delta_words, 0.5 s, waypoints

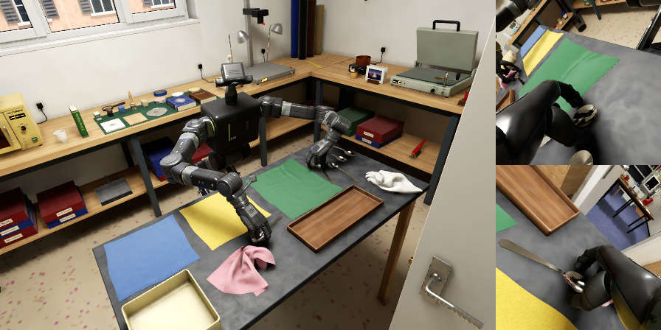R -23 805 771, 0 100 0, 74 0 -67, 48, tips 15 16 125, 23 79 125, 6 79 126, -10 40 66, -22 39 59. L 276 804 1215, 0 100 0, 94 0 34, 49, tips 15 -15 124, 24 -79 125, 7 -79 125, -10 -40 66, -21 -39 59. Base. Camera 823, -4 54 84, 100 8 0

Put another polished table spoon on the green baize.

R right 0 close 20t500508500i500490500m500489500r500500500l500500500 L right 0 close 17t500489499i500510500m500511500l499500500 B500500500
